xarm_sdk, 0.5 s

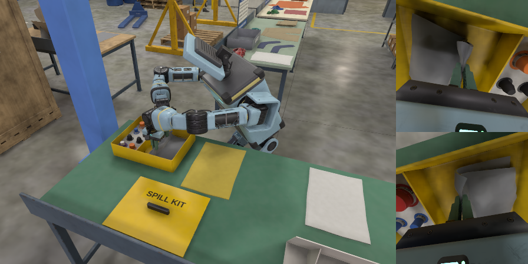R 463 -72 60, -1 0 -100, -71 71 1, 5. L 556 22 61, 0 0 -100, 70 -71 0, 7. Base. Camera 753 1164 996, -30 -75 -59, -92 38 -1
right.set_servo_cartesian([463.5, -71.8, 60.0, 179.5, -0.3, -135.1])
right.set_gripper_position(37)
left.set_servo_cartesian([556.1, 21.7, 60.6, -180.0, 0.1, 44.7])
left.set_gripper_position(56)
base.move(0.0, 0.0, 0.0)

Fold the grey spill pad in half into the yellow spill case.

right.set_servo_cartesian([480.6, -89.9, 34.5, 179.6, -0.3, -135.3])
right.set_gripper_position(29)
left.set_servo_cartesian([572.8, 4.2, 35.9, -180.1, 0.0, 44.5])
left.set_gripper_position(37)
base.move(0.0, -0.1, 0.0)
